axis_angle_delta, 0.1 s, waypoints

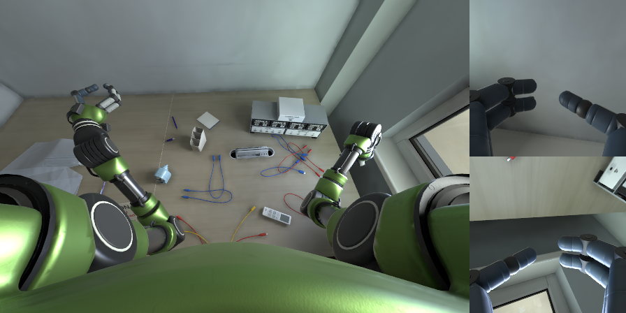R 489 -601 959, 40 -35 -85, 90 31 30, 24, tips 0 -21 129, 12 20 130, -12 21 131. L 542 431 1311, 99 -10 13, 8 99 11, 25, tips 0 21 129, 12 -21 131, -12 -20 131. Base. Head 0 62. Camera 98 -1 1657, 47 0 -88, 0 -100 0

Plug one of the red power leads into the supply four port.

right rotation: 0.14 0.23 0.96 0.7; gripper: 2.3; thumb: 0.0 0.0 0.0; index: 0.0 0.0 0.0; middle: 0.0 0.0 0.0
left position: 0.0 0.0 0.0; gripper: 2.6; thumb: 0.0 0.0 0.0; index: 0.0 0.0 0.0; middle: 0.0 0.0 -0.1
base: -0.1 -0.1 0.2
head: -0.1 0.0
